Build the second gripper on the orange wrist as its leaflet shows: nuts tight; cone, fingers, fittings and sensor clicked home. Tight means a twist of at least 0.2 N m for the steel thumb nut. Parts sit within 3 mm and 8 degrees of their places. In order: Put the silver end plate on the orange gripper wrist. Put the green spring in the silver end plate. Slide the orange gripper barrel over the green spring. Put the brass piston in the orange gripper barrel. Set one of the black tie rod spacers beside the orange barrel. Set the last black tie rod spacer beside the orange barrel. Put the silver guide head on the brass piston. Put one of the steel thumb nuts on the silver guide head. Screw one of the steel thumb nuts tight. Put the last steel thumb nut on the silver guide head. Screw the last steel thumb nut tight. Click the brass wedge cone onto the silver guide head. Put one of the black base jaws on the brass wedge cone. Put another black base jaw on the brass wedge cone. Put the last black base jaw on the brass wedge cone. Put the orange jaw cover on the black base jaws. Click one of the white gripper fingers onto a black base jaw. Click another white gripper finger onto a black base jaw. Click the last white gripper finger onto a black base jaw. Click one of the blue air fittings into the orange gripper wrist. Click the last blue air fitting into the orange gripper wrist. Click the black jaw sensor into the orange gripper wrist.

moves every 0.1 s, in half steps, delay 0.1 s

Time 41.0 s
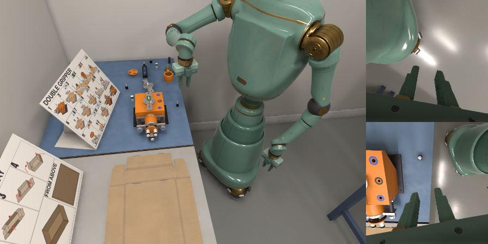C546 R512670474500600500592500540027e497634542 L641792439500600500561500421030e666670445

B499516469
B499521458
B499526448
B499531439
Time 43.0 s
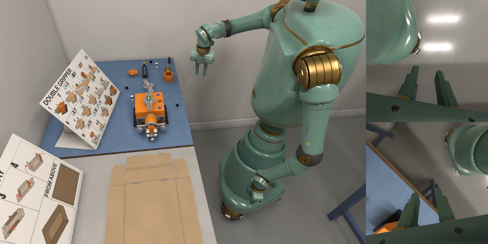C546 R534670502500600500595500467027e569634562 L606792389500600499492500400030e629670377

B516504501
B521506500
B526506500
B529507500
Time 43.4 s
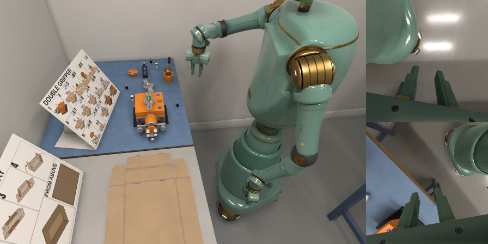C546 R527670500500600500595500467027e562634561 L599792388500600499492499400030e622670376

B531508500
B532508500
B532508500
B532508499
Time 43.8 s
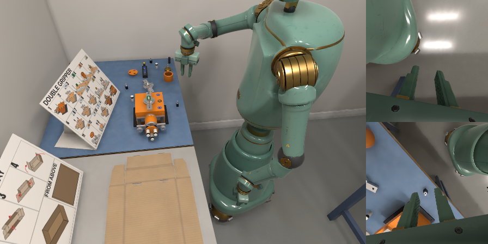C546 R513670498500600500595500467027e548634559 L586792386500600500492500400030e609670373

B531507499
B529507500
B525507500
B520505500
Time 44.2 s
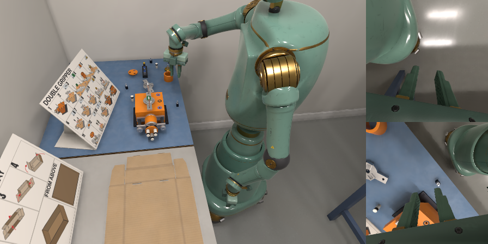C546 R499671496500600500595499467027e535634557 L572792384500600499492499400030e595670371

B515504500
B511503500
hold
hold
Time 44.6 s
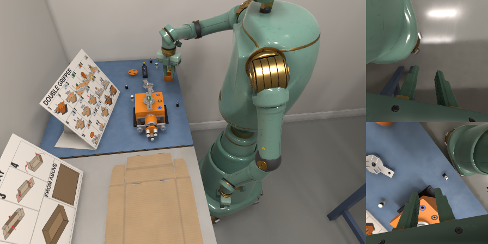C546 R492670495500600500595499467027e528634555 L565792383500600499492499400030e588670370

hold
hold
hold
hold
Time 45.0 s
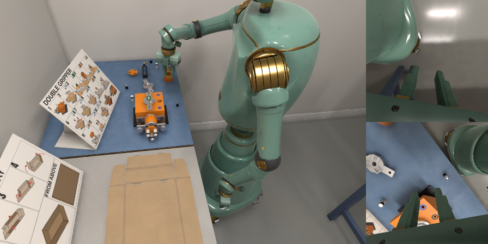C546 R492670495500600500595500467027e528634555 L565792383500600499492499400030e587670370

hold
R500506521
R498516542500502500508
R498526563
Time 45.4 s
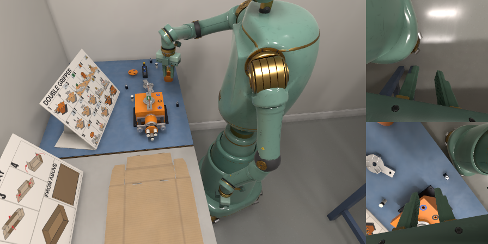C546 R492671497500600500595500467027e529634557 L565792383500600500492500400030e587670370

R497532578500502500518
R495538593500504500500e563524539
R496542605502504501520e569524537
R495542606502504501500e565516535
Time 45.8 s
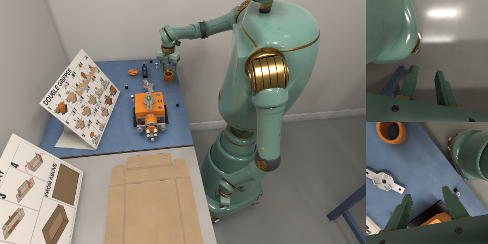C546 R491678513501600499594499465054e540638564 L565792383500600499492500400030e588670370

R494540599502504501500e555510528
R496536587502504501500e546508520
R498534576502504501500
R497532560
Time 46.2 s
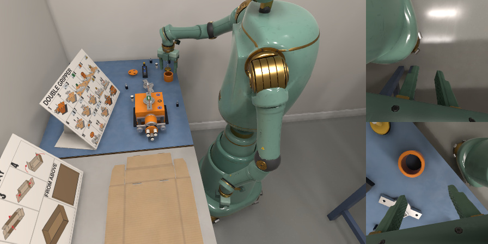C546 R490687534501600500593499463074e552641571 L565792383500600499492499400030e588670370

R498530546
R497526530
R499522518
R500512509
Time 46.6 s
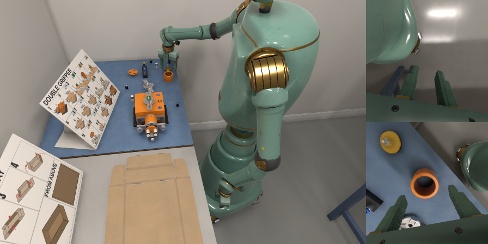C546 R490694545500600500592500462074e557642572 L565792383500600499492499400030e587670370

hold
R501500498500502500500
hold
hold
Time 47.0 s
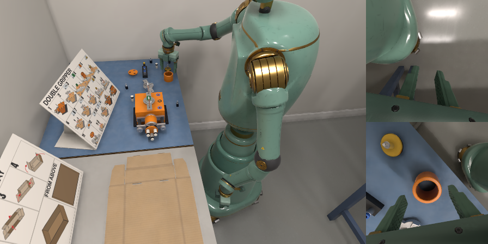C546 R490695546500600500592500461074e557642572 L565792383500600499492499400030e587670370

R498516499
R498532499
R499536497
R500532500499500502500
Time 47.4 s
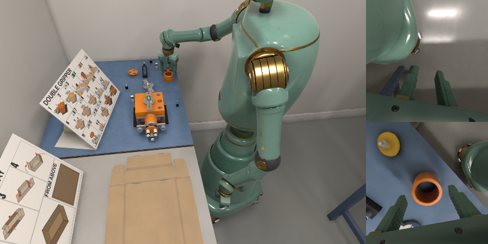C546 R490699546500600500592500461074e557644571 L565792383500600499492499400030e587670370

R500526500
R500518500
R500510500
hold
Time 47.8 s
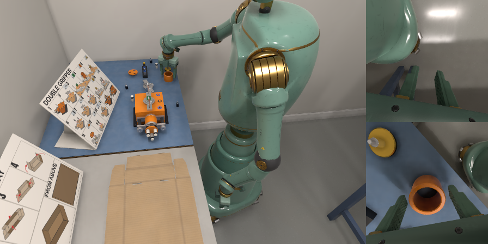C546 R489705546500600499592500461074e558646569 L565792383500600499492499400030e588670370

R500502500
R500500500500500500460
R501500498500500500460
R500498500500500500460
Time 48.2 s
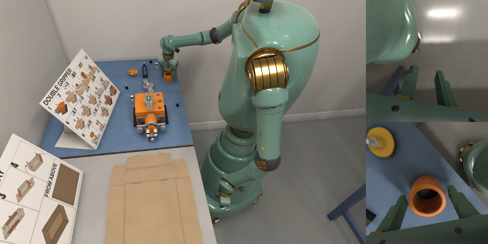C546 R489705546500600499592500461057e558647569 L565792383500600499492499400030e588670370

R500498500500500500490
R500498500500500500490
R503498499500500500490
hold
R500500500
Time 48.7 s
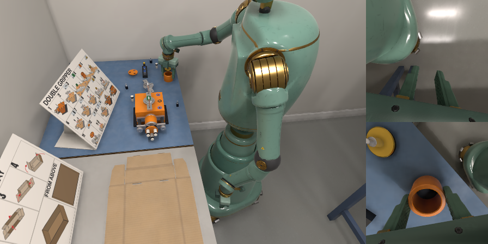C546 R489705546500600499592500461057e558647569 L565792383500600499492499400030e588670370

hold
hold
hold
R502480496
R503460486
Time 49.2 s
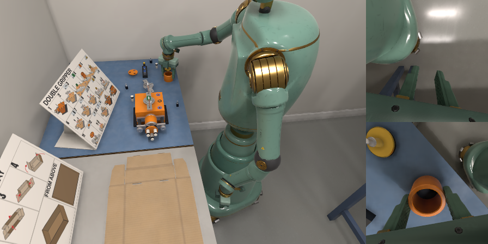C546 R490705546500600499592500461057e558647569 L565792383500600499492499400030e587670370

R508454461
R511458433e484502491
R514458410500498500500
R518456396
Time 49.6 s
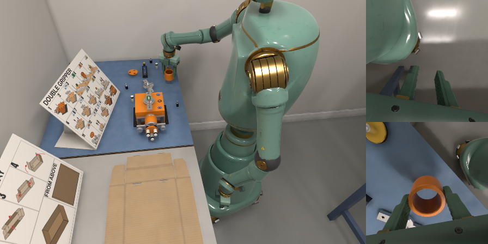C546 R491696535499600500592500461057e556645569 L565792383500600499492499400030e588670370

R521454386
R523452383
R521450382e434492458
R518450382e427488449
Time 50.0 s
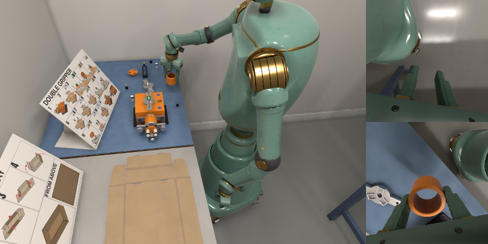C546 R496686511499600500592501462057e546644564 L565792383500600499492499400030e588670370

R512448381498498499500e418478442
R501448385e414468433
R478448390e416462420
R454450400e423460411
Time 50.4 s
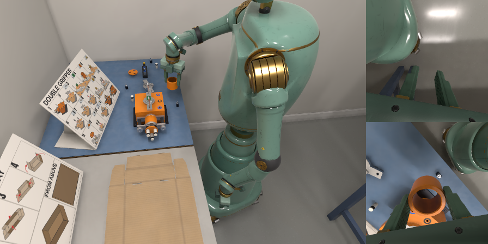C546 R497675486500600500593500463057e529640552 L565792383500600499492499400030e588670370

R435456422e442468419
R422466442
R423478458499498502500
R429488466
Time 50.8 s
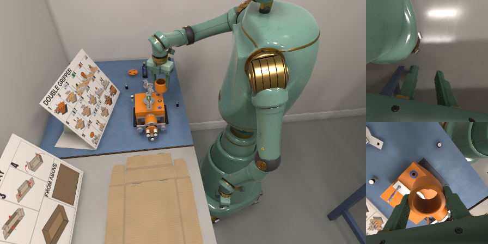C546 R482667471500600500593500463057e516632534 L565792383500600499492499400030e588670370

R441502475
R456518481
R473526490e508524468
R488524496
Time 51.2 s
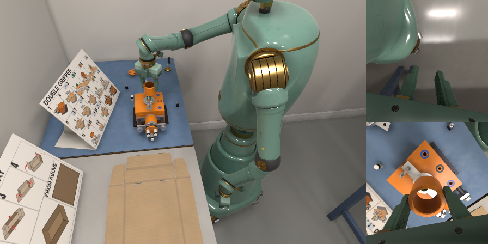C546 R471669466500600500593500464057e513632522 L565792383500600499492499400030e588670370

R496514500
hold
R500500500
hold
R502500501
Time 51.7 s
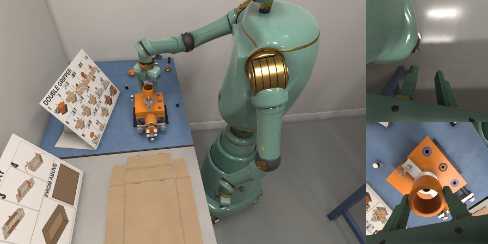C546 R470672465499600500593501463057e514635520 L565792383500600499492499400030e588670370

R500502500
R497504501498502499500
R497508501
R499510502500500500500
R500510500
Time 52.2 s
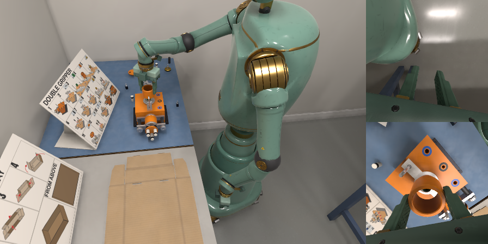C546 R469673465500600499593500463057e515635520 L565792383500600499492499400030e588670370

R501508498
R500510500
R500510500
R500510500
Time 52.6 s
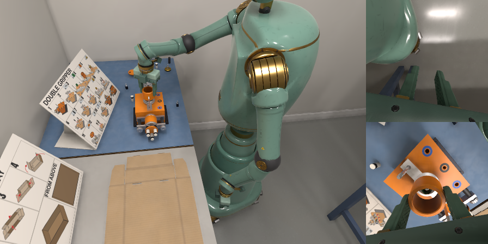C546 R469675465500600499593500463057e515637519 L565792383500600499492499400030e588670370

R500510500
R502510501
R502510501
R500510500
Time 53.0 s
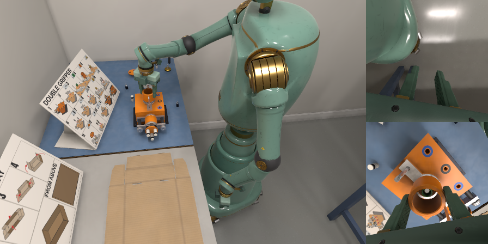C546 R469678465500600499593500463057e516638519 L565792383500600499492499400030e588670370

R500510500
R501508498
R500506500
hold
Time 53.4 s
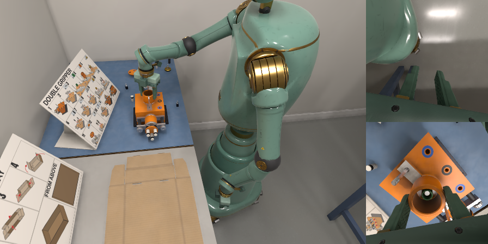C546 R469680465500600499593500463057e517639518 L565792383500600499492499400030e588670370

R502502501
hold
hold
R500498500
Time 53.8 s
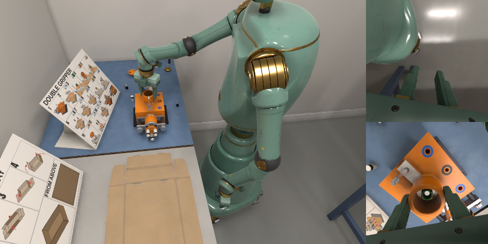C546 R469680465500600499593500463057e517639518 L565792383500600499492499400030e588670370

hold
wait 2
R502500501500500500510
R502500501500500500508
hold
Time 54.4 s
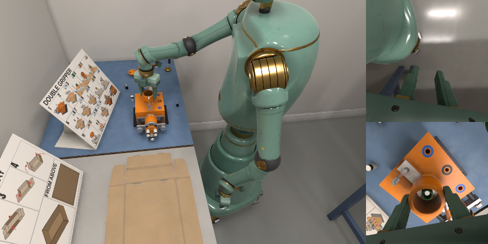C546 R469680465500600499593500463058e517639518 L565792383500600499492499400030e588670370

hold
R500492500
R500474500
R501454503
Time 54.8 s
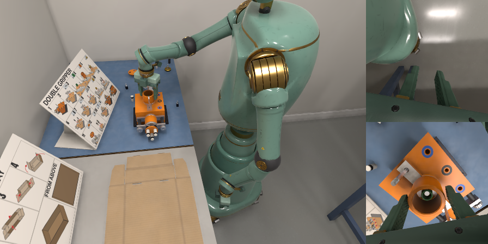C546 R469680465500600499593500463065e517639518 L565792383500600499492499400030e588670370

R502432513
R506426535
R514448576
R520478611501500498491e516476609
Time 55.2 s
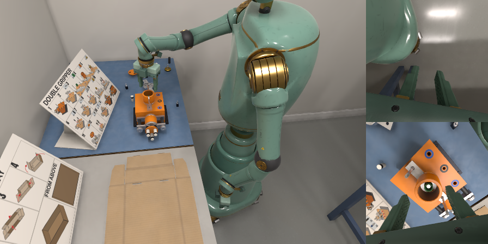C546 R470667469499600499593500463065e513631524 L565792383500600500492500400030e588670370

R521504630e536494615
R522518632501502498490e552512605
R523524630e562518595
R522524632501500498489e568516584
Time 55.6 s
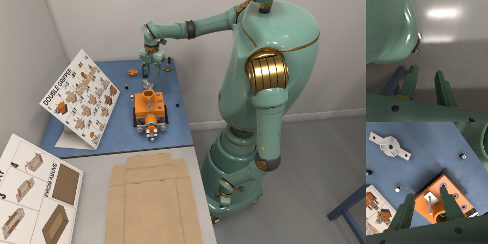C546 R474666494499600499593500463045e520630547 L565792383500600499492499400030e588670370

R523526635501500498500e572514577
R524526633501502498494e574512569
R522524632e573508562
R522522632e571504554
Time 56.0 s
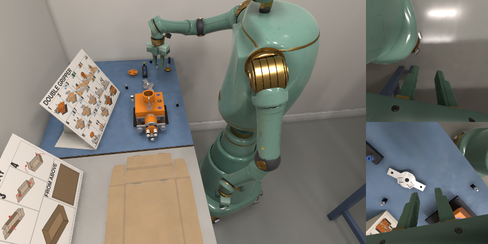C546 R479672523500600499592500462028e536634564 L565792383500600499492499400030e588670370

R523524630e567502545
R521524625e562498536
R520526618e553498529
R518532605
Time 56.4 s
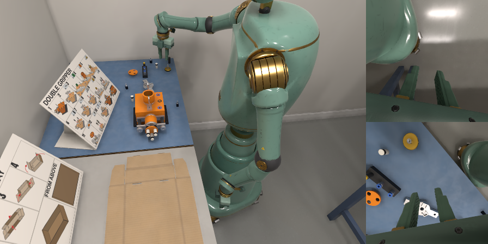C546 R483677551500600499592499462028e550634574 L565792383500600499492499400030e588670370

R513544585
R509552564
R507556538
R504552518
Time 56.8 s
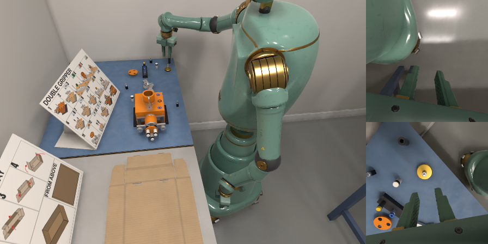C546 R486686570501600499592499462028e558636577 L565792383500600499492499400030e588670370

R502542508
R501528503
R500514500
hold
